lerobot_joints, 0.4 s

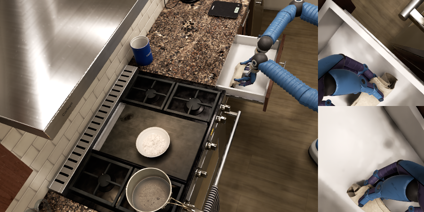R joints 53 81 -36 120 70 -93 -104, 634 -604 847, 63 -53 -57, -40 40 -82, 0, tips 15 33 144, 24 49 142, 6 49 144, -11 44 138. L joints 103 -18 -91 63 -96 73 36, 738 -502 846, 55 -61 -57, 40 -40 82, 2, tips 14 -33 144, 23 -51 142, 6 -48 143, -10 -44 138. Torso joints 207. Camera 1418 565 2310, -9 -61 -79, -92 36 -17
{"right_j1.pos": 53.2, "right_j2.pos": 81.1, "right_j3.pos": -36.3, "right_j4.pos": 119.9, "right_j5.pos": 69.7, "right_j6.pos": -92.7, "right_j7.pos": -104.4, "right_grip.pos": 0, "right_thumb_x.pos": 14.8, "right_thumb_y.pos": 33.5, "right_thumb_z.pos": 143.8, "right_index_x.pos": 24.1, "right_index_y.pos": 49.1, "right_index_z.pos": 142.3, "right_middle_x.pos": 5.6, "right_middle_y.pos": 48.6, "right_middle_z.pos": 143.6, "right_ring_x.pos": -11.0, "right_ring_y.pos": 43.8, "right_ring_z.pos": 138.3, "left_j1.pos": 103.2, "left_j2.pos": -18.0, "left_j3.pos": -91.3, "left_j4.pos": 62.7, "left_j5.pos": -96.3, "left_j6.pos": 72.8, "left_j7.pos": 35.6, "left_grip.pos": 1, "left_thumb_x.pos": 14.3, "left_thumb_y.pos": -32.9, "left_thumb_z.pos": 143.9, "left_index_x.pos": 23.0, "left_index_y.pos": -50.9, "left_index_z.pos": 142.5, "left_middle_x.pos": 6.1, "left_middle_y.pos": -48.2, "left_middle_z.pos": 143.5, "left_ring_x.pos": -10.3, "left_ring_y.pos": -44.4, "left_ring_z.pos": 138.1, "t1.pos": 207.0}

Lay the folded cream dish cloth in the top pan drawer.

{"right_j1.pos": 52.9, "right_j2.pos": 81.4, "right_j3.pos": -36.0, "right_j4.pos": 120.6, "right_j5.pos": 73.1, "right_j6.pos": -93.2, "right_j7.pos": -103.5, "right_grip.pos": 0, "right_thumb_x.pos": 17.1, "right_thumb_y.pos": 59.8, "right_thumb_z.pos": 139.9, "right_index_x.pos": 20.4, "right_index_y.pos": 35.5, "right_index_z.pos": 135.8, "right_middle_x.pos": 5.3, "right_middle_y.pos": 38.7, "right_middle_z.pos": 138.4, "right_ring_x.pos": -10.6, "right_ring_y.pos": 42.3, "right_ring_z.pos": 137.4, "left_j1.pos": 103.3, "left_j2.pos": -17.5, "left_j3.pos": -91.3, "left_j4.pos": 64.0, "left_j5.pos": -94.7, "left_j6.pos": 75.4, "left_j7.pos": 35.9, "left_grip.pos": 0, "left_thumb_x.pos": 16.8, "left_thumb_y.pos": -59.4, "left_thumb_z.pos": 140.0, "left_index_x.pos": 20.2, "left_index_y.pos": -37.4, "left_index_z.pos": 136.5, "left_middle_x.pos": 5.6, "left_middle_y.pos": -38.9, "left_middle_z.pos": 138.6, "left_ring_x.pos": -10.1, "left_ring_y.pos": -43.1, "left_ring_z.pos": 137.5, "t1.pos": 207.0}
